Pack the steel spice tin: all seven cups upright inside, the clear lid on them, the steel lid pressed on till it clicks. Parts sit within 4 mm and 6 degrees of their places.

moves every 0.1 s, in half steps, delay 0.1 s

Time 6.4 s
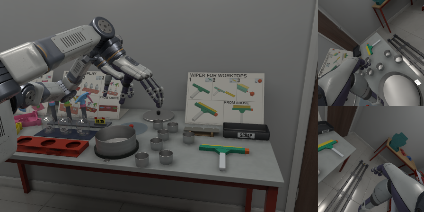C518 R485557432500600500598500481096t515488623i521606624m504606625r487607622l472604602e420524366 L451578524500600500402500519096t515512623i521394624m504394625r487393622l472396602e377583566

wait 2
Li501500500r500511501l500502501
Li502500500m501500500r500542494l502524507
Li502500500m502500500r502564467l506554496
Lr503551448l507561468
Lr502524456l504538454
Lr501504479l502512463
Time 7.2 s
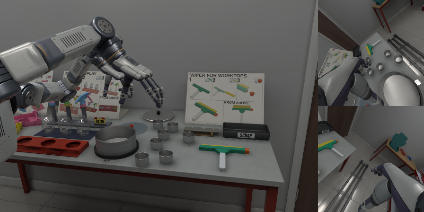C518 R485557432500600500598500481096t515488623i521606624m504606625r487607622l472604602e420524366 L451578524500600500402500519096t515512623i523394624m506394625r489457591l477450598e377583566

Ll500500483
Lt500499500i501501500m500501500r500499495l501500494
Lt500488501i501515501m500512500
L500502500i500515501
Lt500486501i500513500m500512500
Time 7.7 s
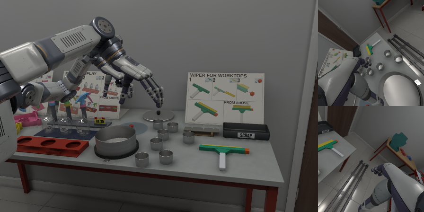C518 R485557432500600500598500481096t515488623i521606624m504606625r487607622l472604602e420524365 L451578524500600500402500519096t515509624i524399625m506397625r490460567l479461560e377583566

Lt500488500i500512500m500512500
Lt500487500i500512500m500512500
Lt500487500i500512500m500512500
Lt500488500i500512500m500512500
Lt500490500i500512500m500512500
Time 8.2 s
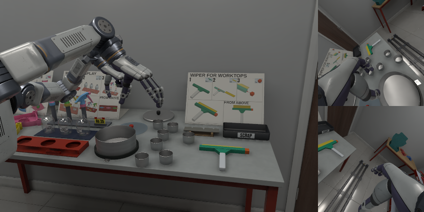C518 R485557432500600500598500481096t515488623i521606624m504606625r487607622l472604602e420524365 L451579524500600500402500519050t515486624i524423625m506419625r490460566l479461559e376583566

R500494500 L500496500t500491500i500505500m500512500
R500484500e500484500 L500486500t500492500i500505500m501505500e500486500
R500470500e500470500 L500470500t500497500m501505500e500470500
R500456500e500456500 L500456500i500501500m500501500e500456500
R498448499e499452502 L498446499t500495499i499503499m500505499r500500499e502448501
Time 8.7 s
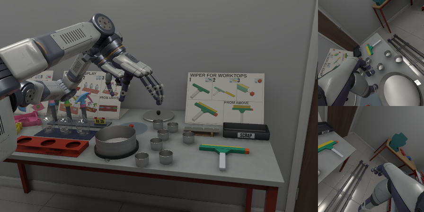C518 R485553432500600500598500481096t515488623i521606624m504606625r487607622l472604602e420520366 L451575524500600500402500519028t515475625i524433625m507432625r490460566l479461559e377579566

R500444500e499450502 L500444500t501486496i499507498m499507497r500500497l500499498e503446502
R500446500e499450502 L500446500t500496499i500502499m500502499r500500499l500499500e502448501
R500450500e500452500 L500452500t500503501i501498501m500497501r500500501l500500501e500452500
R500452500e500452500 L500452500e500454500
R500454500e500454500 L500454500m500498501r500500501e500454500
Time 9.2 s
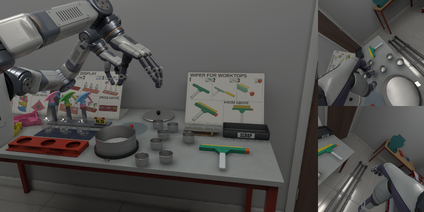C518 R485540432500600500598500481096t515488623i521606624m504606625r487607622l472604602e419508366 L451562524500600500402500519021t515471624i524435625m506434625r490460566l479461559e377566566

R500458500e500454500 L500456500i500499500e500456500
R500458500e500454500 L500456500e500456500
R500456500e500456500 L500456500e500456500
R500454500e500456500 L500456500e500456500
R500456500e500456500 L500458500e500456500
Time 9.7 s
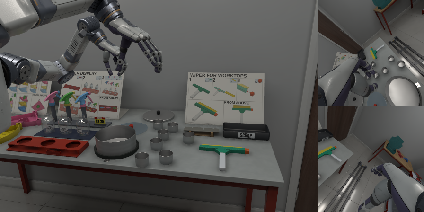C518 R485531432500600500598500481096t515488623i521606624m504606625r487607622l472604602e419499366 L451552524500600500402500519025t515473624i524433625m506433625r490460566l479461560e377558566

R500458500e500456500 L500458500e500456500
R500458500e500458500 L500458500e500458500
R500460500e501460498 L500458500e500458500
R500464500e502460497 L500464500e498462499
R500474500e502466497 L500474500e494470498
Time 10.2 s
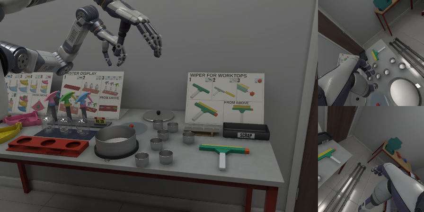C518 R485520432500600500598500481096t515488623i521606624m504606625r487607622l472604602e419489366 L451542524500600500402500519025t515473624i524433625m506433625r490460566l479461560e377547566

L500488500
hold
hold
hold
hold
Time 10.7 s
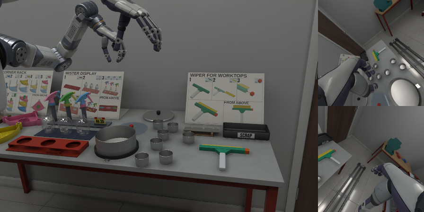C518 R485517432500600500598500481096t515488623i521606624m504606625r487607622l472604602e420485365 L451539524500600500402500519025t515473624i524433625m506433625r490460566l479461560e376544566

R500498500
L500500500
L505506503
L511520508497498500500e499516494
L521536512494496501500e500530490
L529554515493496503500e503544485
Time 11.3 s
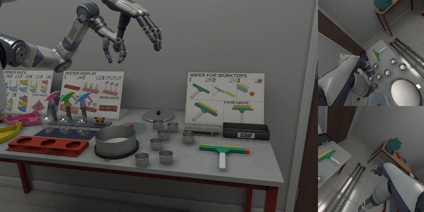C518 R485517432500600500598500481096t515488623i521606624m504606625r487607622l472604602e420484366 L453541525500600499402500518025t515473624i524433625m506433625r490460566l479461560e376544565

L537572513493496503500e504554481
L545588509493496503500e505564475
L549604500495498504500e510570468
L552616488495502504500e516576460
L553626469497506505500e523580453
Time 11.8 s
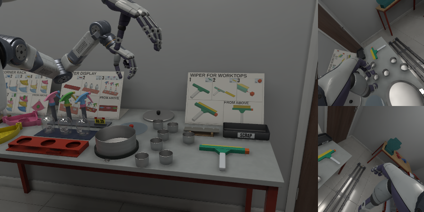C518 R485517432500600500598500481096t515488623i521606624m504606625r487607622l472604602e420484365 L464564526496600493401498516025t515473624i524433625m506433625r490460566l479461560e378561558

L555630448498508503500e526580445
L554630430500512503500e532578440
L553624413503516500500e536572435
L548612399506520499500e538564434
L542596390507522497500e538554434
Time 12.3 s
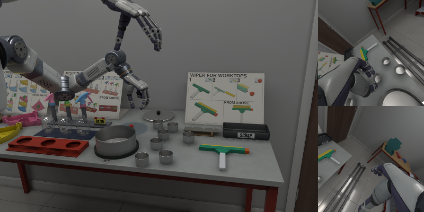C518 R485517432500600500598500481096t515488623i521606624m504606625r487607622l472604602e420484366 L475591511493600493403495525025t515473624i524433625m506433625r490460566l479461560e384576547

L535582390507524497500e537546436
L529566396506524495500e533536442
L522550408506520495500e527528451
L515536425506516495500
L509524448503512495500
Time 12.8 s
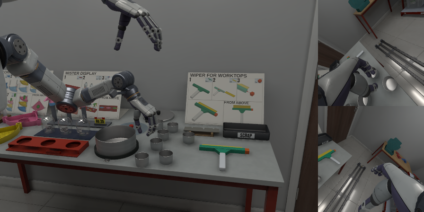C518 R485517432500600500598500481096t515488623i521606624m504606625r487607622l472604602e420484366 L482608487495600500410496542025t515473624i524433625m506433625r490460566l479461560e393586533

L503512471
hold
L500500497500500500500
hold
hold
L502516501
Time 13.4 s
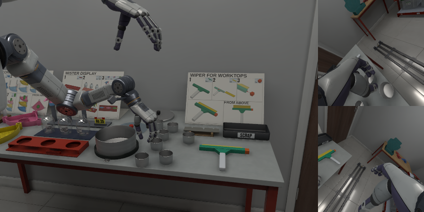C518 R485517432500600500598500481096t515488623i521606624m504606625r487607622l472604602e420484366 L483611482497600502411496546025t515473624i524433625m506433625r490460566l479461560e395588529

L502536501
L500562503
L500574500
L500570500
L500552500
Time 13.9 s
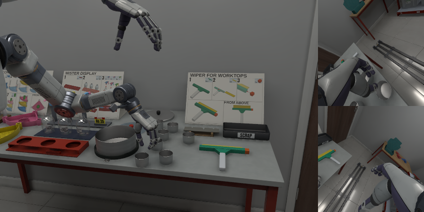C518 R485517432500600500598500481096t515488623i521606624m504606625r487607622l472604602e420484365 L484622482497600502411496546025t515473624i524433625m506433625r490460566l479461560e392590527

L500528500
hold
L500502500
hold
hold
L500516500t500495500i500505500m500505500
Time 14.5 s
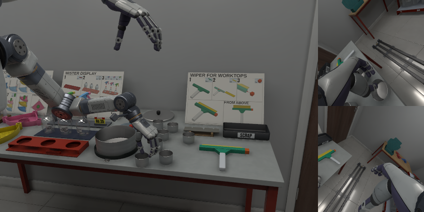C518 R485517432500600500598500481096t515488623i521606624m504606625r487607622l472604602e420484365 L484628482497600502411496546025t515473624i524433625m506433625r490460566l479461560e391591527

L502532501
L500536500t500495500i500505500m500505500
L502526501t500496500i500505500m500505500
L500514500t500496500i500505500m500505500
Lt500496500i500505500m500505500
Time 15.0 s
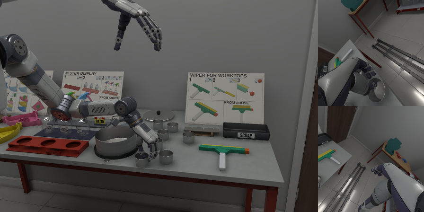C518 R485517432500600500598500481096t515488623i521606624m504606625r487607622l472604602e420484366 L484633482497600502411496546013t515467624i524439625m506439625r490460566l479461560e390592526

Lt500496500i500505500m500505500
Lt500495500i500505500m500505500
Lt500495500i500506500m500505500
Lt500495500m500504500
Lt500495498i499502499m500502498r500500499l500500499
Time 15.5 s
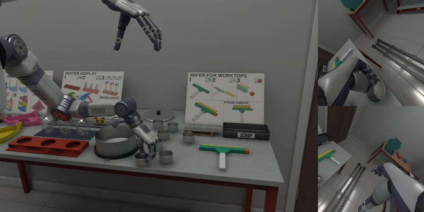C518 R485517432500600500598500481096t515488623i521606624m504606625r487607622l472604602e420484366 L484634482497600502411497546000t515462625i524447626m506447626r490460566l479461560e389592526

L500496500t501490496i498504498m500504497r500500497l500500498
L500474500t501485494i498506497m499506496l501500497
L499446502500502500500t501486495r500500497
L494416508500504500500t501488496r500500497l501499497
L486402520502508501500t501491497i498505498m500505498r500500497
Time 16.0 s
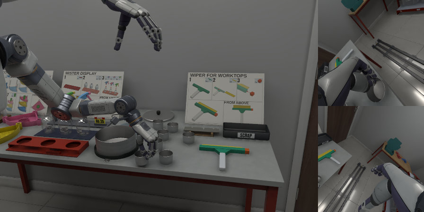C518 R485517432500600500598500481096t515488623i521606624m504606625r487607622l472604602e420484366 L484628482497600502412496547000t515460624i524447626m506447625r490460563l479461557e391590528

L468410543500510503500r500500497l500500498e493468549
L450432565500512503500t501489496i498506498m500506498r500500497l500500498
L435464584501512503500t501487495i499507497m500506497l500500498
L430482590501514503500t501486495i499508497m499507497r500499497l500499498
L426496592501514503500l500499498
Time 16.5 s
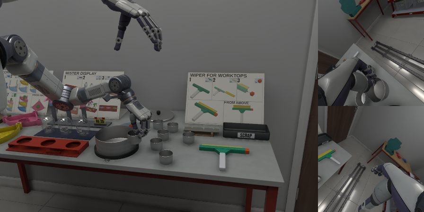C518 R485517432500600500598500481096t515488623i521606624m504606625r487607622l472604602e420484365 L475611493496600503415495553000t515461624i523447626m506448625r490460559l479460553e386584539

L428498593500514503500i498507497e414464550
L428500593500512503500t501488496i498506498m500505497r500499499l500499499e413468537
L429502592500512503500t501489496i498505498l500499499e417474525
L430504590503512502500t501488496i498506498r499499499e420476517
L433506585503510502500t501486495i498507497m500506497r499499499
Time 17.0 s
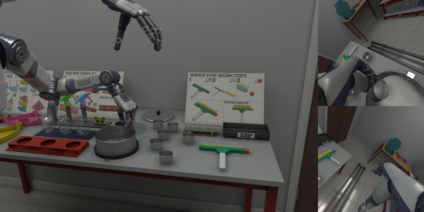C518 R485517432500600500598500481096t515488623i521606624m504606625r487607622l472604602e420484365 L458611516495600503422494562000t515461624i524447626m506448625r490458557l478459551e365575550

L446506570501506503500t501488496i498506498m500505498r499498499
L460508550500504503500t501487495i498507497m500506497
L479506527t501488496i499506498r500499500
Lt501490497i499505498m499505498
hold
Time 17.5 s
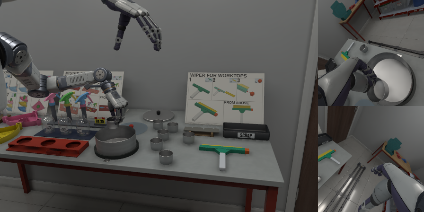C518 R485517432500600500598500481096t515488623i521606624m504606625r487607622l472604602e420484365 L446612531494600505425493566000t515461624i524447626m507448625r489457556l478458551e352573551

Lm499504498
hold
L500508503
L501522506497500500500
L501536508
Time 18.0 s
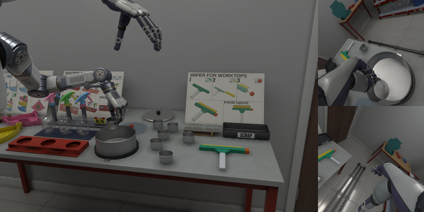C518 R485517432500600500598500481096t515488623i521606624m504606625r487607622l472604602e420484365 L446613531494600505425492566000t515461624i524447626m506448625r490457556l478458551e352573551

L500542507496500502500
L501546506497500500500
L500546503
L499548502
L498546503
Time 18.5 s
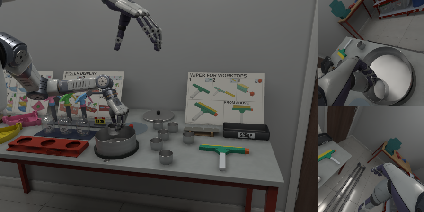C518 R485517432500600500598500481096t515488623i521606624m504606625r487607622l472604602e420484365 L446624532494600502425494566000t515461624i524447626m506448625r490457556l478458551e352576549

L498540503
L499532504
L499520502
L500510500
hold
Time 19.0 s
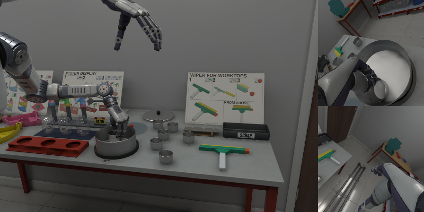C518 R485517432500600500598500481096t515488623i521606624m504606625r487607622l472604602e420484365 L446631533494600502425494566000t515461624i524447626m506448625r490457556l478458551e352578547

hold
hold
Lt500495498i499503499m500502499
L500498500t500499500i500501500m500501500
L500496500t500502500i500498500m500498500
L500490500t500504500i500496500m500496500
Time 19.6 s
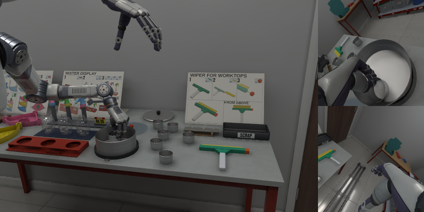C518 R485517432500600500598500481096t515488623i521606624m504606625r487607622l472604602e420484365 L446631533494600503425494566001t515462625i524446626m506447626r490457556l478458551e352578547

L503472500t500510499i500486500m500488499r500501502l500501501
L510452492500498500500t500512500i500487500m500487500r500502505l501503503
L534440475500494500500t500508500i500491500r500501504l501502505
L560438456500490500500r500503504
L582448442500486500500r500502504l500500502
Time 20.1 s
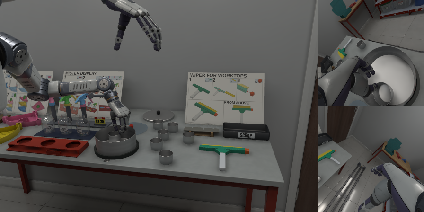C518 R485517432500600500598500481096t515488623i521606624m504606625r487607622l472604602e420484365 L450622530494600502424494564025t515473624i524433626m506433625r490458560l479461555e354576549

L592464435500484500500l500500502
L597480431499482497500
L598488429499480497500r500500502l501500502e594526470
L596494428499478497500e592532455
L596498428499478497500r500500502l501500502e594532446
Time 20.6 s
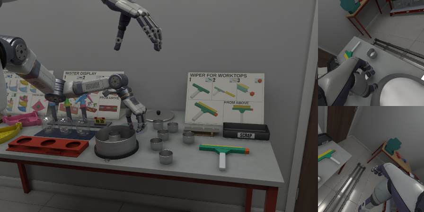C518 R485517432500600500598500481096t515488623i521606624m504606625r487607622l472604602e420484366 L472615514494600502415494553026t515474624i524433626m506433625r490460564l479461558e375578547

L595502430501480496500r500499501l500500502e588528440
L595508430501480496500
L595514430501480496500
L595522430501482498500
L586534436501484498500
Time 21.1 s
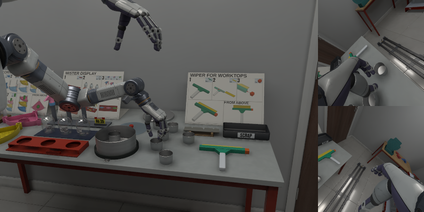C518 R485517432500600500598500481096t515488623i521606624m504606625r487607622l472604602e420484366 L497618496496600501407496536026t515474624i524433626m506433625r490460566l478461560e401585529

L576546443501486498500
L553554462
L529550479500496497500
L509534494
L500516500
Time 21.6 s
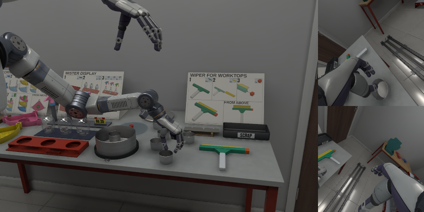C518 R485517432500600500598500481096t515488623i521606624m504606625r487607622l472604602e420484366 L509627487496600501405496530026t515474624i524433626m506433625r490460566l478461560e409587517

hold
hold
hold
L502516501t500495500i500506500m500505500
L503530502
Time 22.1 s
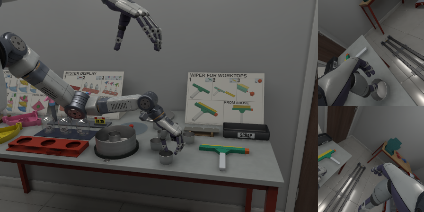C518 R485517432500600500598500481096t515488623i521606624m504606625r487607622l472604602e420484365 L509628487497600501405497530026t515474624i524433626m506433625r490460566l478461560e409587517

L503534499t500495500i500507500m501505500
L503524500t500496500i500507500m501505500
Lt500496500i500507500m500505500
Lt500496500i500507499m500505500
Lt500495500i500507499m500506500
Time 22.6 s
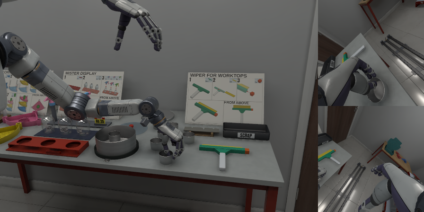C518 R485517432500600500598500481096t515488623i521606624m504606625r487607622l472604602e420484365 L509634487497600501405497530007t515466624i524445626m506442626r490460566l478461560e409588515

Lt500495500m500505500
Lt500495500m500506500
Lt500498499m500501499
Lt500493497i499504498m500503498r500500499l501500499
L500498500t501488495i498506497m499504496r500500497l501500497
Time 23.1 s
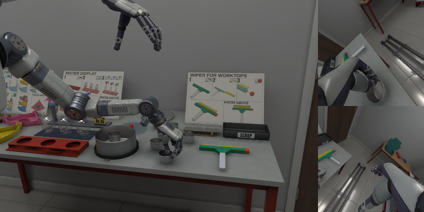C518 R485517432500600500598500481096t515488623i521606624m504606625r487607622l472604602e420484365 L509634487497600501405497530000t515463625i524449626m507447625r490460566l478461560e409588516

L499474502t501491497i498504498m499504498
L493446503500498500500t501491497i498505498r500500497l501500497
L476418513500496500500r500500497l501500497
L454412524500496503500
L428422540501494503500r500500497l500500498
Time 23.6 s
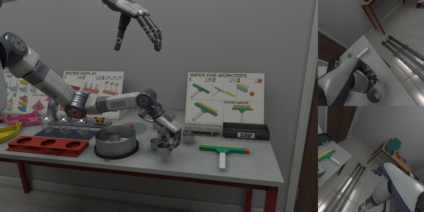C518 R485517432500600500598500481096t515488623i521606624m504606625r487607622l472604602e420484366 L505621489497600501404496528000t515461624i523449625m506447625r490460561l479461555e407587521

L411440548501494503500t502489497i499506498m500504498r500499497l500500498
L397460553501492503500t502488496i498507498m500505498l500500498
L395474556500492503500t502487496r500499498l500499498
L392486557500492503500i498508497m500506497r500499498e401496555
L392492557500492503500
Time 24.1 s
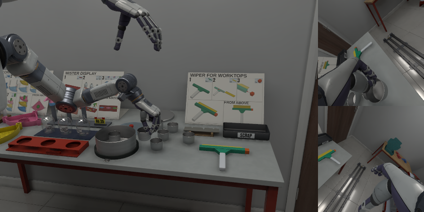C518 R485517432500600500598500481096t515488623i521606624m504606625r487607622l472604602e420484365 L482611502496600501403495522000t515461624i523449626m506448625r490459558l479460552e388586536

L392498557499492504500t502487495r499499499l500499499
L391500558499492504500
L391502558500492503500
L392502557501492503500m499505498r500499499l500499500
L395504556500494503500e381486500
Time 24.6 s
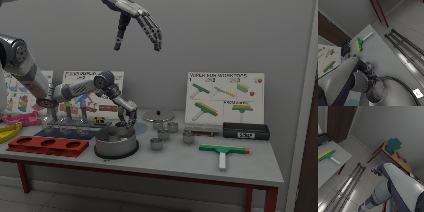C518 R485517432500600500598500481096t515488623i521606624m504606625r487607622l472604602e420484365 L459611514494600501401494516000t515461624i524450625m507448625r490458557l478459551e366583543

L402504554500494503500
L420506542
L441508532
L469506517t502491497i498505498m500503498
hold
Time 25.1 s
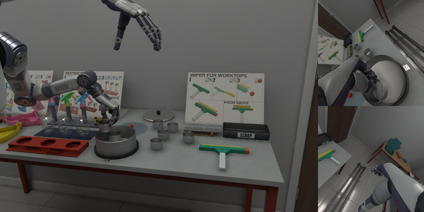C518 R485517432500600500598500481096t515488623i521606624m504606625r487607622l472604602e420484365 L439612525493600501401493513000t515461624i524450625m506448625r490457556l478458551e339579541

L500500500
Lm499503499
hold
L498508496
L498522492497500501500
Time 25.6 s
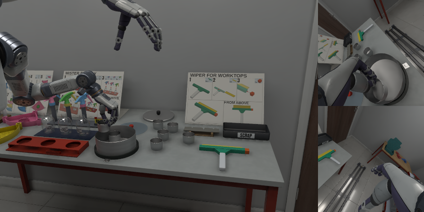C518 R485517432500600500598500481096t515488623i521606624m504606625r487607622l472604602e420484365 L439613525493600501401493513000t515461624i523450625m506447625r490457556l478458551e339579541

L497534491493500500500
L496542495490500500500
L494546501
L496548502496500499500
L497548505
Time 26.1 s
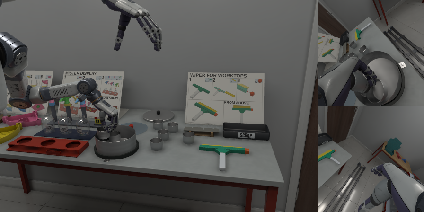C518 R485517432500600500598500481096t515488623i521606624m504606625r487607622l472604602e420484365 L438621524492600496401493513000t515461624i523450625m506447625r490457556l478458551e337581539

L497546505
L497540505
L498532503
L499522502
hold
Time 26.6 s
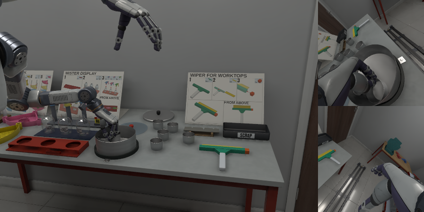C518 R485517432500600500598500481096t515488623i521606624m504606625r487607622l472604602e420484365 L437631525493600495401494513000t515461624i523450625m506447625r490457556l478458551e335583536

hold
hold
Lt501493498i499504498m500502499
L499496502t500498500i500502500m500501500
Lt500501500i500499500m500499500
L500492500t500503500i500497500m500497500
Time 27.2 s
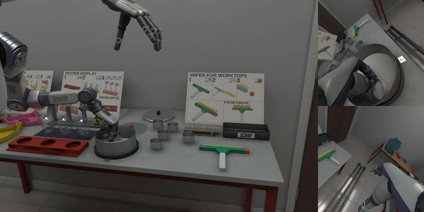C518 R485517432500600500598500481096t515488623i521606624m504606625r487607622l472604602e420484365 L437631525493600495401494513000t515462625i524449626m506447625r490457556l478458551e335583535

L501474498t500505500i500493501m500495500
L507452500500498500500t500513500i500486499m500487500r500500503l501502502
L535440502500494497500t500509500i500486500r500501504l500501503
L569442506501492496500i500491499r500502507l501502506
L596458509502490494500l500501504
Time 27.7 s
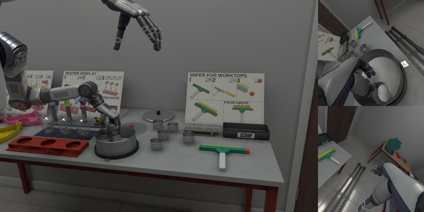C518 R485517432500600500598500481096t515488623i521606624m504606625r487607622l472604602e420484365 L443621525495600495401495510025t514473624i524434625m506434625r490459560l478460554e341583539

L610476510503488492500r500500503
L614490508504484491500r500500502l500500502
L614494508504482488500r500500502
L614498508504482488500
L614500508504482488500r500500502l501500501
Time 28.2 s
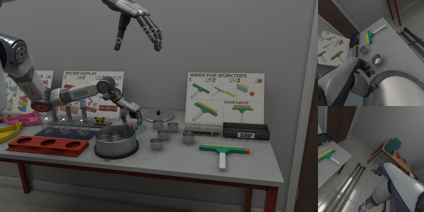C518 R485517432500600500598500481096t515488623i521606624m504606625r487607622l472604602e420484366 L470618527502600497400502498026t515474624i524433625m506433625r490459565l478461558e364587539

L615502507504482488500r500501501l501500501
L614504508504482488500
L612508507504482488500
L612508507504482488500
L613512506504484488500
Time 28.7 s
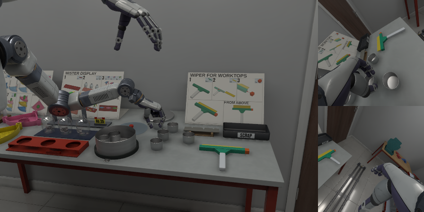C518 R485517432500600500598500481096t515488623i521606624m504606625r487607622l472604602e420484366 L495619529510599500402510485026t515474624i524433625m506433625r490460566l479461559e383589533

L612518507505486489500
L608526507504488491500
L599534505503490492500
L571540503502492494500
L542542502
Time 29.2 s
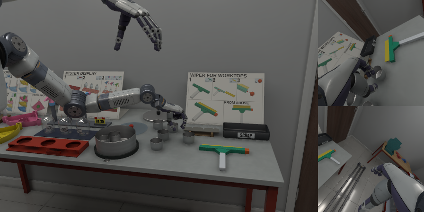C518 R485517432500600500598500481096t515488623i521606624m504606625r487607622l472604602e420484366 L522624531517598504405518474026t515474624i524433625m506433625r490460566l479461559e408586520

L517530500
hold
hold
L498502499
hold
